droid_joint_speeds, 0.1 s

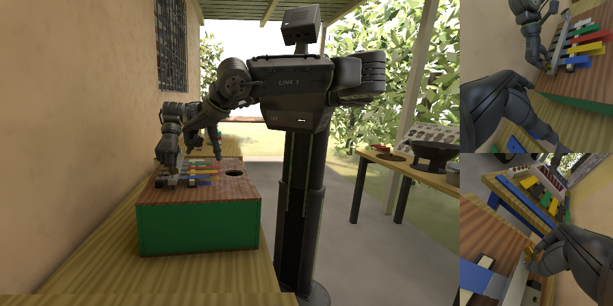R joints 55 52 -57 102 66 -62 7, 555 -192 1085, 0 0 -100, 80 60 0, 6, tips 13 26 105, 13 52 105, 5 38 53, -8 35 47, -18 35 43. L joints 96 17 -99 64 125 -59 -47, 590 -21 1176, 0 0 -100, -8 100 0, 60, tips 13 11 103, 13 -87 104, 5 -37 62, -8 -34 55, -18 -32 50. Torso joints 877. Base. Camera 972 364 1318, -76 -59 -25, -62 79 2

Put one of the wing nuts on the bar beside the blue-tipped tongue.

[-0.03, 0.00, -0.02, 0.00, -0.03, 0.04, 0.00, 1.00, 0.000, 0.000, 0.000, 0.000, 0.000, 0.000, 0.000, 0.000, 0.000, 0.000, 0.000, 0.000, 0.000, 0.000, 0.000, 0.00, 0.00, 0.00, 0.00, 0.00, 0.00, 0.00, 0.26, 0.000, 0.000, 0.000, 0.000, 0.000, 0.000, 0.000, 0.000, 0.000, 0.000, 0.000, 0.000, 0.000, 0.000, 0.000, 0.000, 0.000, 0.000, 0.00]
